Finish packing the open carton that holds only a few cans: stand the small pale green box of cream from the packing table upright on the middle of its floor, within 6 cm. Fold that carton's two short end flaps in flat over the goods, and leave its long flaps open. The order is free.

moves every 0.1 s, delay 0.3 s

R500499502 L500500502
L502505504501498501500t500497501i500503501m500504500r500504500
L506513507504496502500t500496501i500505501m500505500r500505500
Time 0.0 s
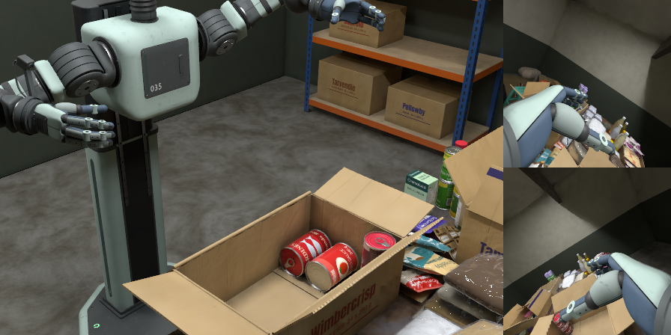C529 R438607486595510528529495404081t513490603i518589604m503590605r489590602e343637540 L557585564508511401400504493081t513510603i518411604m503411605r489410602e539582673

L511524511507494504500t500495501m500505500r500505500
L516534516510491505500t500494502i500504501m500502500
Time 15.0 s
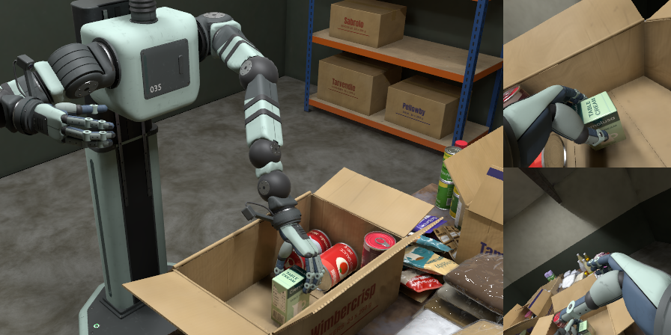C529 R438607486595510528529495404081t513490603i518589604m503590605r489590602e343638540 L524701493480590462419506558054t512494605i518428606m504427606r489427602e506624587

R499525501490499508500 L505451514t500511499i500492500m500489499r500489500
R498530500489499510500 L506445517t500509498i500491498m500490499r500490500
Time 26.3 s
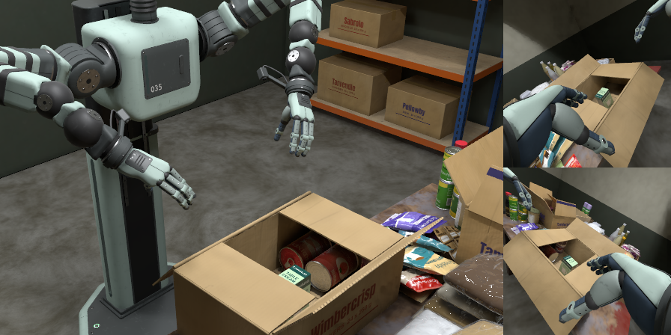C529 R462651500531590530586487450081t513490603i518589604m503590605r489590602e361596523 L521652554465590475466513593081t512510603i517411604m503411605r489410602e538576649

L499499502
L499499502
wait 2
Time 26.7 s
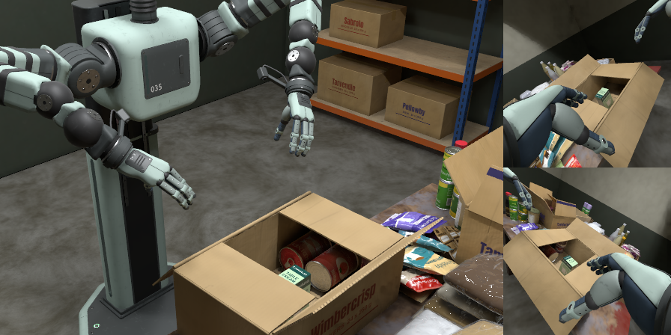C529 R462651499531590530586488450081t513490603i518589604m503590605r489590602e361596523 L521652554465590475466513593081t512510603i517411604m503411605r489410602e538576649

hold
hold
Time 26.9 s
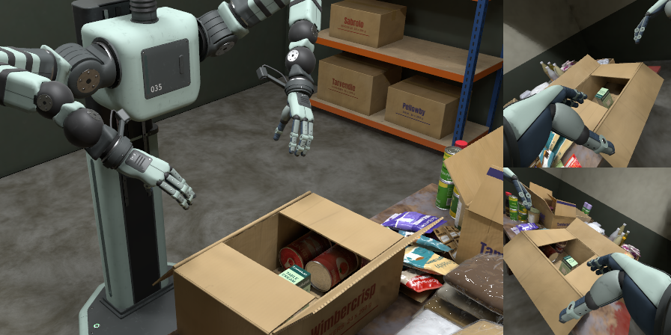C529 R462651499531590530586488450081t513490603i518589604m503590605r489590602e361596523 L520652554465590475466513593081t512510603i517411604m503411605r489410602e538576650

hold
hold
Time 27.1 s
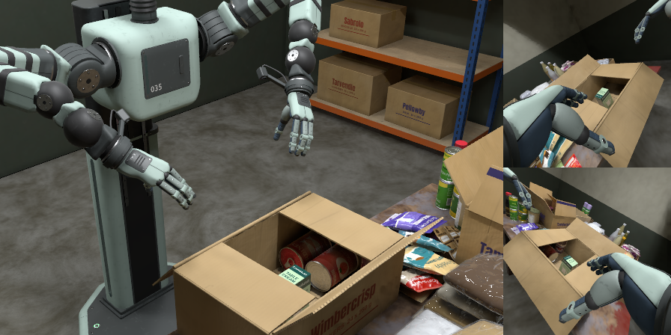C529 R462651499531590530586487450081t513490603i518589604m503590605r489590602e361596523 L520652554465590475466513593081t512510603i517411604m503411605r489410602e538576650

hold
hold
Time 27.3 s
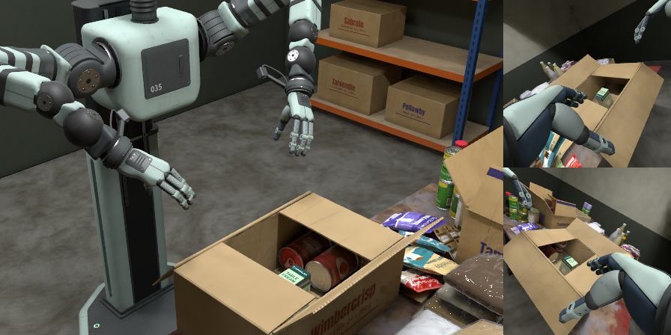C529 R462651499531590530586487450081t513490603i518589604m503590605r489590602e361596523 L520652554465590475466513593081t512510603i517411604m503411605r489410602e538576650

hold
hold
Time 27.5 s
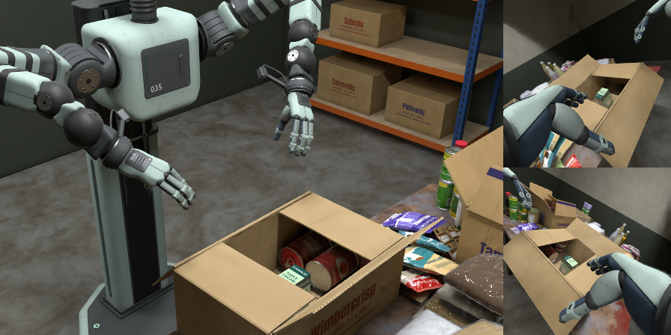C529 R462651499531590530586487450081t513490603i518589604m503590605r489590602e361596523 L520652554465590475466513593081t512510603i517411604m503411605r489410602e538576650

done
